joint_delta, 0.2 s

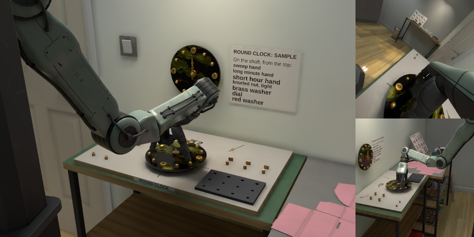R joints 32 24 76 38 -109 -99, 550 -160 919, 1 1 -100, 24 97 1, 83, tips 20 -14 147, 20 125 148, 8 52 90, -13 48 80. Torso joints 769. Base. Camera -572 -467 1517, 90 22 -38, 23 -97 -2

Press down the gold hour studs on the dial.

R497500473490522485499t500501500i500500500m500500500r500500500 B500500500
